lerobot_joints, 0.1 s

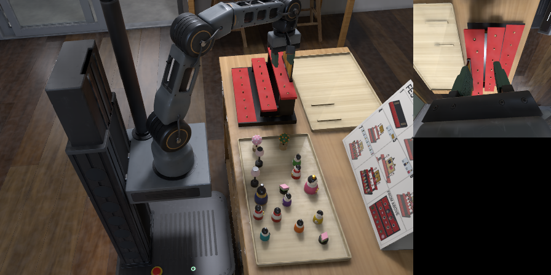R joints -29 16 85 -4 80 111, 462 211 242, 2 -6 -100, -99 -16 -1, 44. Torso joints 349. Base. Camera 175 -831 962, 0 70 -72, 100 -6 -6
{"j1.pos": -29.2, "j2.pos": 15.6, "j3.pos": 84.9, "j4.pos": -3.8, "j5.pos": 80.3, "j6.pos": 110.9, "grip.pos": 47, "t1.pos": 348.9, "forward.pos": 0.0, "left.pos": 0.0, "turn_left.pos": 0.0}

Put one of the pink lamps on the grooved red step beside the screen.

{"j1.pos": -24.5, "j2.pos": 6.8, "j3.pos": 99.5, "j4.pos": -4.8, "j5.pos": 74.1, "j6.pos": 101.1, "grip.pos": 47, "t1.pos": 348.8, "forward.pos": 0.1, "left.pos": 0.0, "turn_left.pos": 0.0}
